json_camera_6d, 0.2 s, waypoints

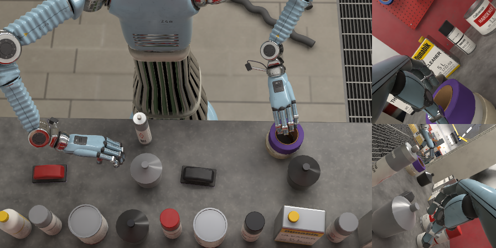R -257 116 1827, 21 66 72, 98 -14 -16, 46, tips 16 58 127, 25 120 127, 7 121 128, -11 121 122, -28 123 106. L 330 -16 1928, 26 54 80, -5 -82 57, 77, tips 16 -42 127, 25 -136 127, 7 -136 127, -11 -136 122, -27 -137 107. Camera 1937, -3 -37 -93
{"right": {"position": [-0.257, 0.116, 1.827], "rotation": [0.000, -0.741, 0.672, 0.978, -0.141, -0.156], "gripper": 0.046, "thumb": [0.016, 0.058, 0.127], "index": [0.025, 0.120, 0.127], "middle": [0.007, 0.121, 0.128], "ring": [-0.011, 0.121, 0.122], "little": [-0.028, 0.123, 0.106]}, "left": {"position": [0.330, -0.016, 1.928], "rotation": [-0.963, 0.190, 0.188, -0.051, -0.820, 0.570], "gripper": 0.077, "thumb": [0.016, -0.042, 0.127], "index": [0.025, -0.136, 0.127], "middle": [0.007, -0.136, 0.127], "ring": [-0.011, -0.136, 0.122], "little": [-0.027, -0.137, 0.107]}}

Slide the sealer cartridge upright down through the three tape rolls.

{"right": {"position": [-0.257, 0.116, 1.827], "rotation": [0.000, -0.741, 0.672, 0.978, -0.141, -0.156], "gripper": 0.046, "thumb": [0.016, 0.058, 0.128], "index": [0.025, 0.120, 0.127], "middle": [0.007, 0.121, 0.128], "ring": [-0.011, 0.121, 0.122], "little": [-0.028, 0.123, 0.106]}, "left": {"position": [0.302, -0.009, 1.910], "rotation": [-0.971, 0.077, 0.225, 0.067, -0.820, 0.569], "gripper": 0.078, "thumb": [0.016, -0.042, 0.127], "index": [0.025, -0.137, 0.127], "middle": [0.007, -0.137, 0.127], "ring": [-0.011, -0.137, 0.122], "little": [-0.027, -0.140, 0.106]}}
